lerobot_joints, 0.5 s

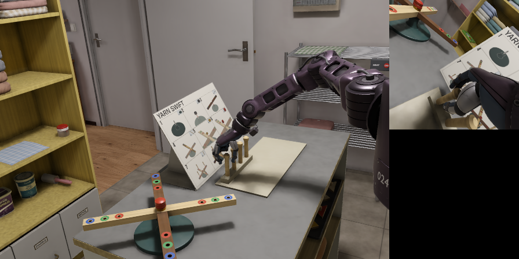R joints 80 107 -116 81 126 -22 -38, 276 -613 89, 0 -1 -100, 97 -23 0, 31, tips 13 18 105, 20 61 106, 5 61 105, -9 34 56, -18 33 50. Torso joints 741. Base. Camera 532 480 666, -13 -92 -38, -98 17 -7
{"j1.pos": 80.1, "j2.pos": 106.8, "j3.pos": -115.7, "j4.pos": 80.7, "j5.pos": 125.6, "j6.pos": -22.1, "j7.pos": -37.8, "grip.pos": 39, "thumb_x.pos": 12.5, "thumb_y.pos": 17.5, "thumb_z.pos": 104.7, "index_x.pos": 19.6, "index_y.pos": 61.4, "index_z.pos": 105.8, "middle_x.pos": 5.4, "middle_y.pos": 61.2, "middle_z.pos": 105.5, "ring_x.pos": -8.5, "ring_y.pos": 34.1, "ring_z.pos": 55.6, "little_x.pos": -17.9, "little_y.pos": 32.9, "little_z.pos": 50.0, "t1.pos": 741.2, "forward.pos": 0.0, "left.pos": 0.0, "turn_left.pos": 0.0}

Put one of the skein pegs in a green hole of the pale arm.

{"j1.pos": 80.2, "j2.pos": 106.9, "j3.pos": -115.7, "j4.pos": 80.6, "j5.pos": 125.7, "j6.pos": -22.2, "j7.pos": -38.0, "grip.pos": 15, "thumb_x.pos": 12.6, "thumb_y.pos": 26.6, "thumb_z.pos": 104.7, "index_x.pos": 19.6, "index_y.pos": 48.8, "index_z.pos": 106.0, "middle_x.pos": 5.4, "middle_y.pos": 51.1, "middle_z.pos": 105.5, "ring_x.pos": -8.6, "ring_y.pos": 34.1, "ring_z.pos": 55.7, "little_x.pos": -17.3, "little_y.pos": 33.0, "little_z.pos": 50.4, "t1.pos": 741.2, "forward.pos": 0.0, "left.pos": -0.1, "turn_left.pos": 0.0}
